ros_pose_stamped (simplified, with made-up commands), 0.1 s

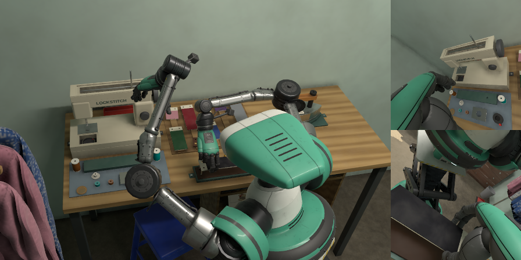R 400 -109 865, -1 3 -100, -79 61 3, 50, tips 16 13 124, 24 79 125, 6 78 125, -10 43 56, -22 42 51. L 549 26 1156, 0 0 -100, -100 0 0, 96, tips 15 12 123, 21 -106 124, 4 -106 125, -13 -107 122, -28 -104 102. Base. Camera -183 771 1986, 45 -59 -67, -78 -63 4
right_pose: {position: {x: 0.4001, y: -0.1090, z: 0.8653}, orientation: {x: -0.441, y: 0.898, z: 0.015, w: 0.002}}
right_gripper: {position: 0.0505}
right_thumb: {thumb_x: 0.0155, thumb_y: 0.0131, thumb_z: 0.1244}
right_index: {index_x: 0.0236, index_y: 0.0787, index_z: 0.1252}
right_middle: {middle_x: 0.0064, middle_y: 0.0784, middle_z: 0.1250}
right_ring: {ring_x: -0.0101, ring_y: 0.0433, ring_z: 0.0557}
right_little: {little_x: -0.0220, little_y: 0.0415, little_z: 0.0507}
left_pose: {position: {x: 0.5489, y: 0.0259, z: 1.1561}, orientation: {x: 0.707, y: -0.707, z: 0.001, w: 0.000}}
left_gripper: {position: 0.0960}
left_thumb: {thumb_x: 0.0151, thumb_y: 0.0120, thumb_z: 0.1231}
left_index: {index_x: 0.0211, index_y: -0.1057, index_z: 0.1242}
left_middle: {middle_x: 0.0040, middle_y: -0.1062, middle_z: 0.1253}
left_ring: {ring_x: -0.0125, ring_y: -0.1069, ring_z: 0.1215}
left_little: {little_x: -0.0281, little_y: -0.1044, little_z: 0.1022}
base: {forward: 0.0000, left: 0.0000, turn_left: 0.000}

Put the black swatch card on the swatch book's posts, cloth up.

right_pose: {position: {x: 0.4138, y: -0.1200, z: 0.8614}, orientation: {x: -0.440, y: 0.898, z: 0.011, w: -0.002}}
right_gripper: {position: 0.0360}
right_thumb: {thumb_x: 0.0172, thumb_y: 0.0361, thumb_z: 0.1203}
right_index: {index_x: 0.0227, index_y: 0.0668, index_z: 0.1233}
right_middle: {middle_x: 0.0056, middle_y: 0.0662, middle_z: 0.1221}
right_ring: {ring_x: -0.0104, ring_y: 0.0427, ring_z: 0.0560}
right_little: {little_x: -0.0213, little_y: 0.0417, little_z: 0.0514}
left_pose: {position: {x: 0.5492, y: 0.0260, z: 1.1559}, orientation: {x: 0.707, y: -0.707, z: 0.001, w: 0.000}}
